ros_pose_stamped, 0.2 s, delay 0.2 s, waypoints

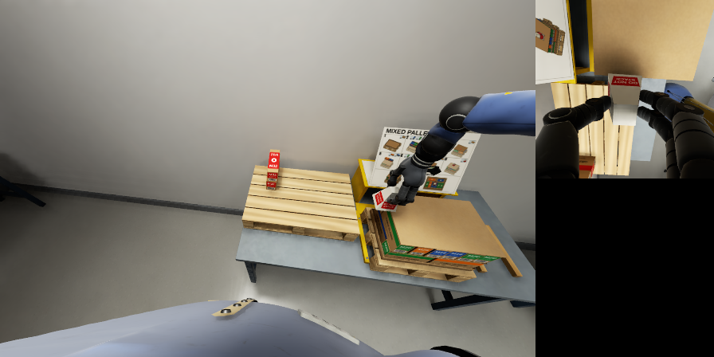R 672 -397 367, 1 1 -100, -100 -7 -1, 41, tips 0 -32 176, 15 31 178, -15 31 178. Base. Camera 133 8 994, 63 13 -77, 20 -98 0
pose: {position: {x: 0.6722, y: -0.3973, z: 0.3668}, orientation: {x: -0.730, y: 0.684, z: 0.000, w: 0.004}}
gripper: {position: 0.0411}
thumb: {thumb_x: 0.0000, thumb_y: -0.0323, thumb_z: 0.1762}
index: {index_x: 0.0152, index_y: 0.0315, index_z: 0.1779}
middle: {middle_x: -0.0152, middle_y: 0.0312, middle_z: 0.1779}
base: {forward: 0.0000, left: 0.0000, turn_left: 0.000}

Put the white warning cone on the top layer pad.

pose: {position: {x: 0.6530, y: -0.5033, z: 0.3668}, orientation: {x: -0.726, y: 0.687, z: 0.000, w: 0.003}}
gripper: {position: 0.0266}
thumb: {thumb_x: 0.0000, thumb_y: -0.0161, thumb_z: 0.1711}
index: {index_x: 0.0152, index_y: 0.0177, index_z: 0.1740}
middle: {middle_x: -0.0152, middle_y: 0.0192, middle_z: 0.1745}
base: {forward: 0.0000, left: 0.0007, turn_left: 0.000}
